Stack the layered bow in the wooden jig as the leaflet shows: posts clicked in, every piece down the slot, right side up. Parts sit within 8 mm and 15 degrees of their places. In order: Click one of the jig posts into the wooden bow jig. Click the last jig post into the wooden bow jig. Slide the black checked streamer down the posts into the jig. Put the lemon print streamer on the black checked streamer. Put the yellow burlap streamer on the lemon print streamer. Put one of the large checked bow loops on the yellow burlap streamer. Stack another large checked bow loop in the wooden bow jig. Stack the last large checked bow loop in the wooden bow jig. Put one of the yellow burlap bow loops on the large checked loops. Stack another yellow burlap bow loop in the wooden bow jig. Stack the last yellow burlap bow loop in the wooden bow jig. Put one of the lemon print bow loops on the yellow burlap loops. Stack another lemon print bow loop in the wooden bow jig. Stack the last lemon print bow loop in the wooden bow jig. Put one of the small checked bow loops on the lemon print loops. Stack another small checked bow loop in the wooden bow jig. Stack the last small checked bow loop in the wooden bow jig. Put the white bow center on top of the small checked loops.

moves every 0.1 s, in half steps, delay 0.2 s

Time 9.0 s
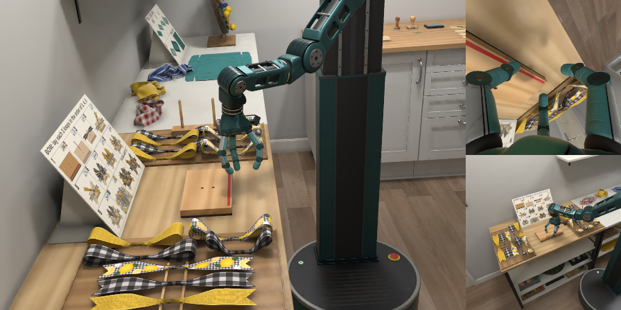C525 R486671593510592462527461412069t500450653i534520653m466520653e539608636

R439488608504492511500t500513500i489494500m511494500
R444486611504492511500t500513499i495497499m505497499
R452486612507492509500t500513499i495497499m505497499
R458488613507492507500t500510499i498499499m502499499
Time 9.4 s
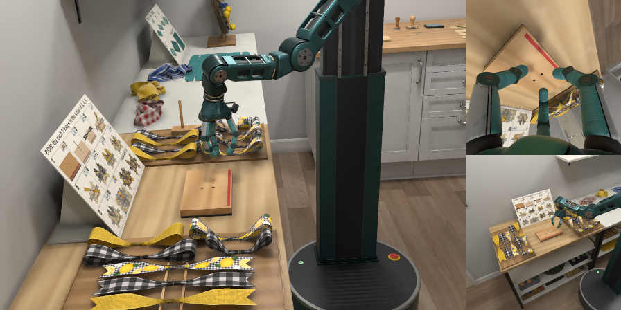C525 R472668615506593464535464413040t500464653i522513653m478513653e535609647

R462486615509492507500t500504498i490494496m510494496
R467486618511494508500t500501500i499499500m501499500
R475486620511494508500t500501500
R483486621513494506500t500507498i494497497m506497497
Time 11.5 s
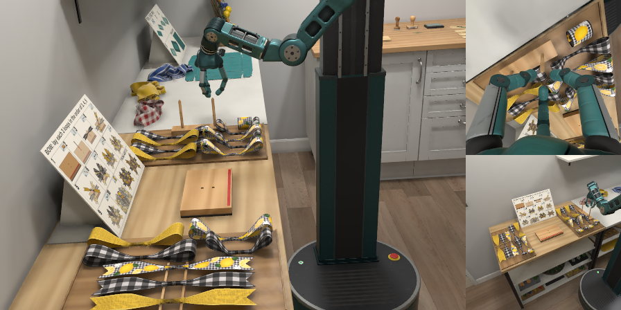C525 R464656713500600500550500414026t500478653i518511652m482511652e536616685

Re496512499
Re494516501
Re494518501
Re492522501
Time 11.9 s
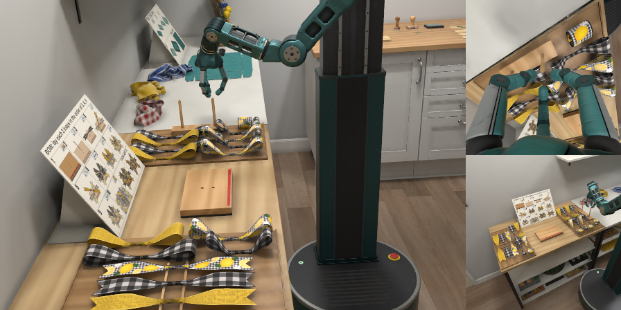C525 R464656713500600500550500414026t500478653i518511652m482511652e535617685

R500498500e490526500
Re488528502
Re488528502
Re486528502
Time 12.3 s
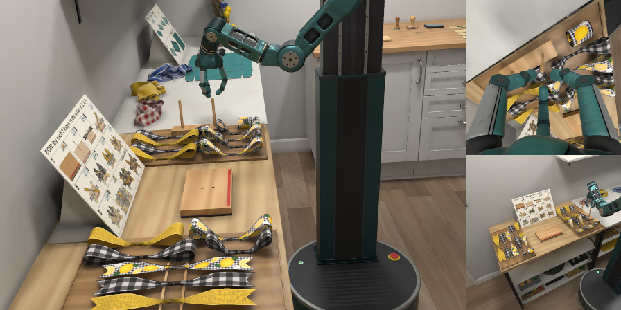C525 R464656713500600500550500414026t500478653i518511652m482511652e534621686

Re486528502
Re484528501
Re484526501
Re484526501
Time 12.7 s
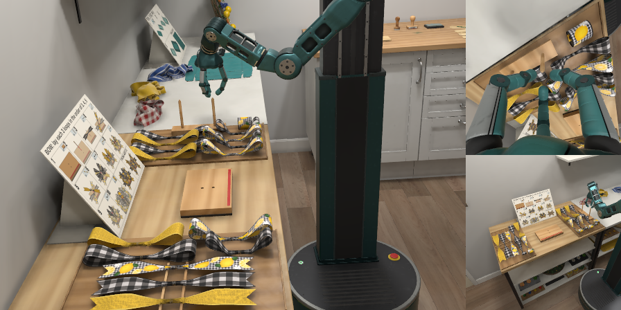C525 R464655713500600500550500414026t500478653i518511652m482511652e531628686

Re483526503
Re483526503
Re484522501
R500500500e486518502
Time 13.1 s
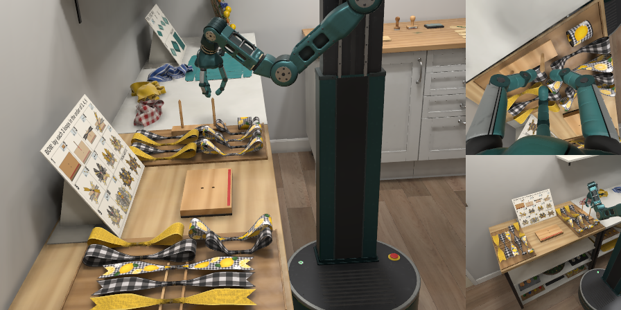C525 R464655713500600500550500414026t500478653i518511652m482511652e528634687

Re490514502
Re492514501
Re492510501
R500502500
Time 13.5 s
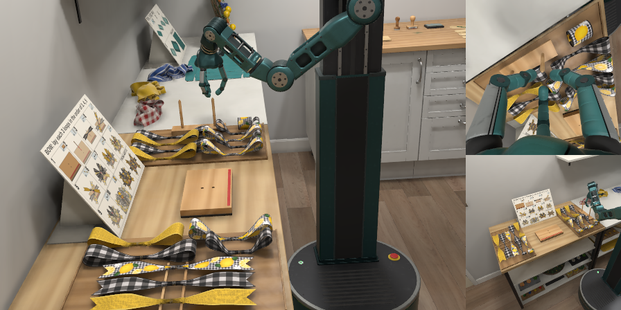C525 R464655713500600500550500414026t500478653i518511652m482511652e525638687

hold
hold
hold
hold
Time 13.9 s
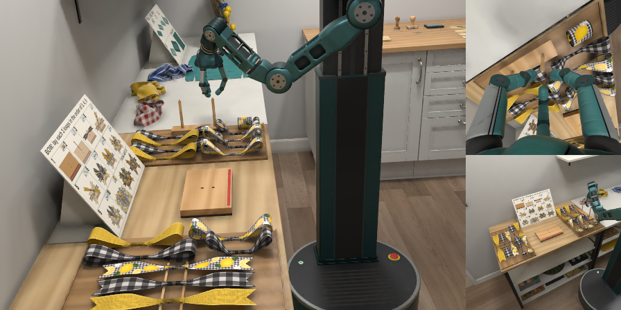C525 R464655713500600500550500414026t500478653i518511652m482511652e524639687

R503506507
R504514513
R504528511
R503540505
R500552500
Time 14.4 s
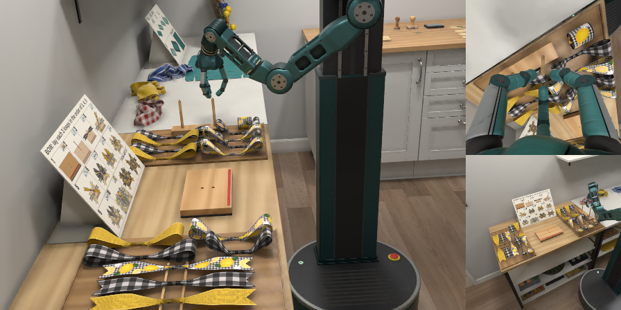C525 R465657714500600500550500414026t500478653i518511652m482511652e525640688

R500558500
R500556500
R500546500t500503499i498499500m502499500
R500530500t500506499i496498500m504498500
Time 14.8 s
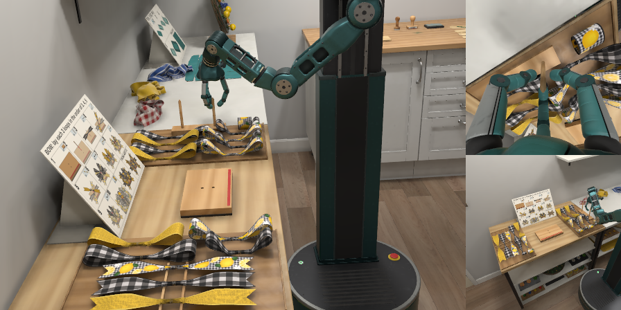C525 R465669715500600500550500414026t500478653i518511652m482511652e529644688

R500518500t500505500
R500508500t500504500i496498500m504498500
Rt500504500i496498500m504498500
Rt500505500i496498500m504498500
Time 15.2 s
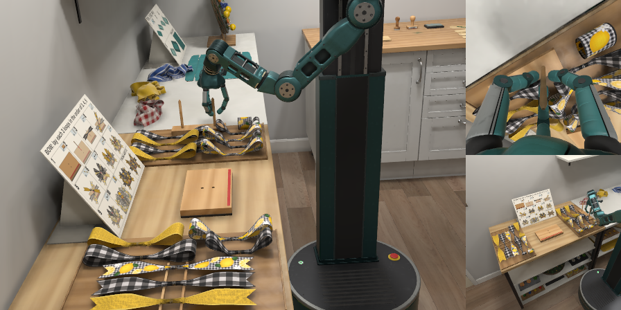C525 R465675715500600500550500414018t500483652i515509652m485509652e531647687

Ri496498500m504498500
Rt500504500i496498500m504498500
Rt500505500i496498500m504498500
Rt500501500i499499500m501499500
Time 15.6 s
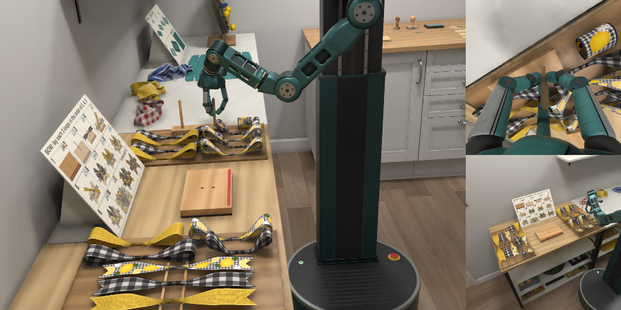C525 R465675715500600500550500414009t500488652i511507652m489507652e531647687

Rt500503498i495497497m505497497
Rt500506496i490494494m510494494
R500492500t500511493i485491490m515491490
R500478500t500513493i483490489m517490489
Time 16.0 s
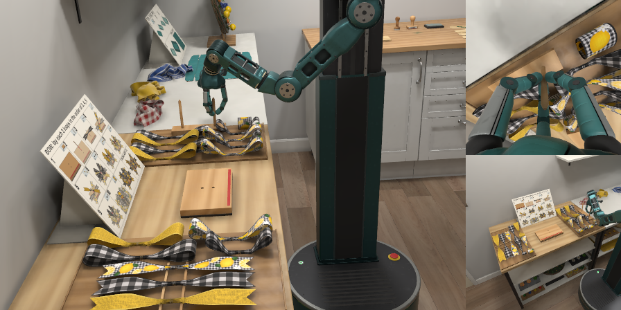C525 R465675715500600500550500414006t500489653i510506653m490506653e531647687

R500452500
R497428495
R487424480500496500500
R476436458500490500500
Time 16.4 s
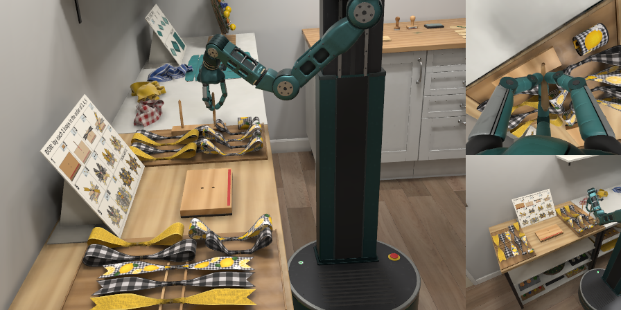C525 R465668715500600500550500414004t500490652i509505652m491505652e530645687

R464466430500484498500
R454492406500480498500
R452506391502478498500
R457508386502478500500
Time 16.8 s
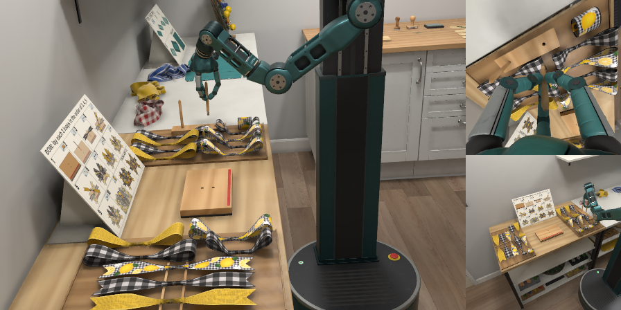C525 R459657703501600500558500418004t500490652i509505652m491505652e523638684

R465508385500478500500
R472508384500478500500
R476510381500478500500
R482510380500478502500
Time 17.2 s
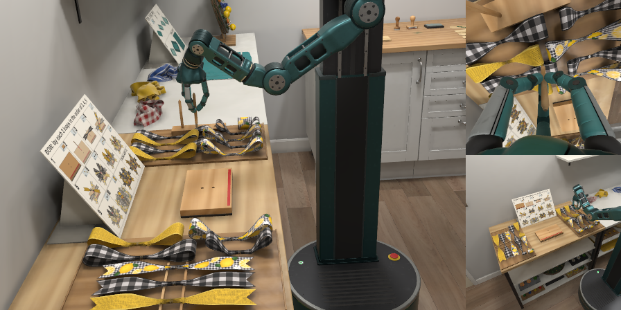C525 R450659679501600501570500429004t500490652i509505652m491505652e519634671

R489510379498478500500
R495508378498478500500
R503508379500478500500
R509510380500478502500
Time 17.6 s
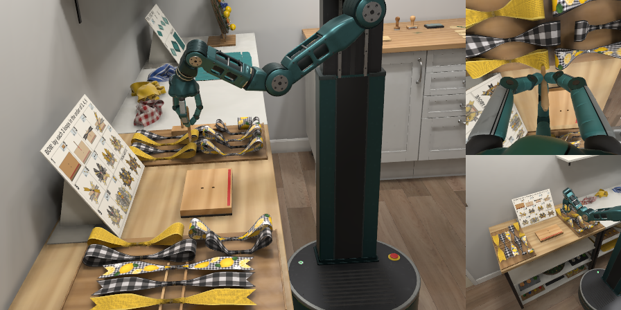C525 R447661654502600502581500441004t500490652i509505652m491505652e519631659

R515510381500478502500
R519510381500478500500
R527510381500478500500
R530508383498480500500
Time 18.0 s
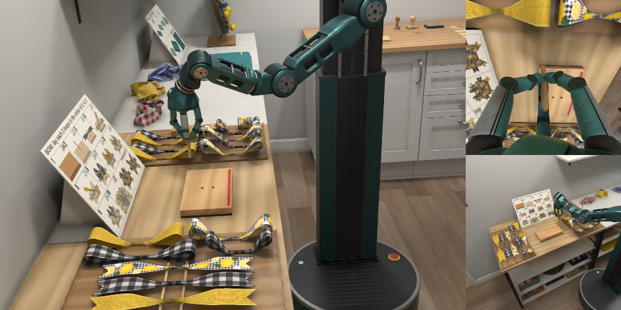C525 R449663628501600503589500455004t500490652i509505652m491505652e521628646

R535510390498480500500
R536508402500482500500
R529506430500486500500
R519504458498492500500
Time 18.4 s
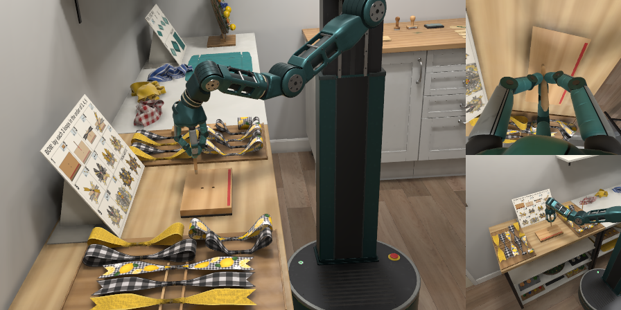C525 R456665604501600503595500469004t500490652i509505652m491505652e525624634

R509502483498496500500
hold
hold
hold
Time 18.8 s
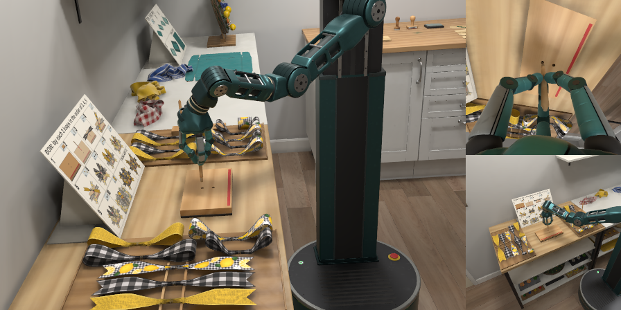C525 R460666596501600503597500474004t500490652i509505652m491505652e528623629

R498504500
R498508500498500498500
R498512502496500497500
R498516502496500497500
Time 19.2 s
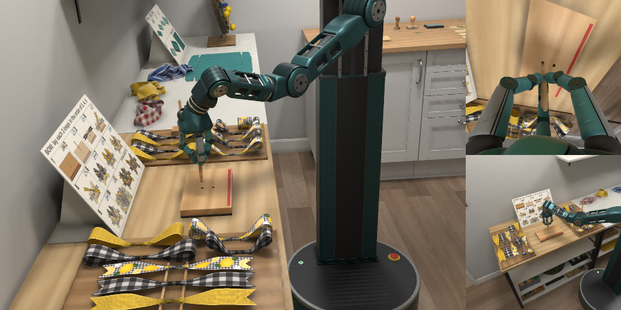C525 R459667596501600502597500474004t500490652i509505652m491505652e528623629

R498514502
hold
R500502500
hold
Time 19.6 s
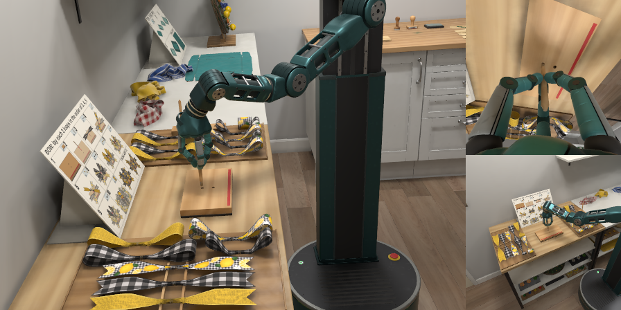C525 R459669596503600500597498474004t500490652i509505652m491505652e527623629

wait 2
R502502500
R502504500498500498500
R502506500
R500508500
R500510500
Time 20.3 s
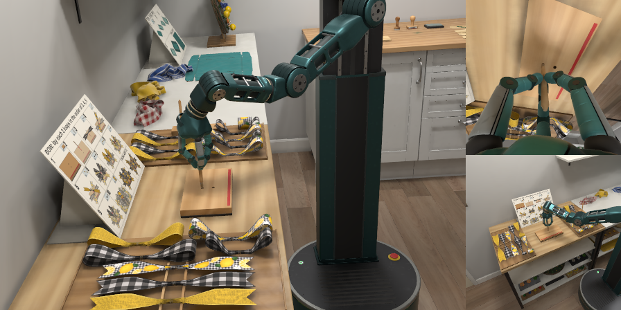C525 R459670596503600500597497474004t500490652i509505652m491505652e527623630

R500512500
R500512500
R500512500
R500510500
